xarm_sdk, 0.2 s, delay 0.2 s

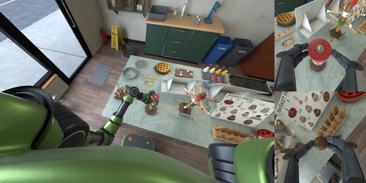R 269 -757 324, 51 -19 -84, -75 -57 -33, 28, tips 0 -23 144, 12 22 146, -12 22 146. L 465 -70 309, 51 -58 -64, -76 -65 -1, 56, tips 0 36 145, 12 -37 147, -12 -37 146. Base. Camera 98 10 1009, 49 10 -86, 20 -98 0
right.set_servo_cartesian([269.5, -756.7, 324.2, -158.3, -25.6, -62.8])
right.set_gripper_position(186)
right.move_thumb(0.0, -22.6, 144.5)
right.move_index(11.5, 21.6, 145.9)
right.move_middle(-11.5, 22.4, 146.3)
left.set_servo_cartesian([464.9, -69.9, 309.3, -178.8, -50.1, -50.3])
left.set_gripper_position(376)
left.move_thumb(0.0, 35.7, 144.7)
left.move_index(11.5, -37.0, 146.7)
left.move_middle(-11.5, -37.1, 146.5)
base.move(0.0, 0.0, 0.0)

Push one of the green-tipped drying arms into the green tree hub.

right.set_servo_cartesian([269.5, -756.9, 324.4, -158.3, -25.7, -62.8])
right.set_gripper_position(85)
right.move_thumb(0.0, 3.4, 133.5)
right.move_index(11.5, -0.1, 137.2)
right.move_middle(-11.5, -2.6, 136.3)
left.set_servo_cartesian([439.6, -31.6, 319.3, -178.4, -51.0, -49.4])
left.set_gripper_position(470)
left.move_thumb(0.0, 43.9, 145.8)
left.move_index(11.5, -43.0, 146.8)
left.move_middle(-11.5, -42.7, 146.6)
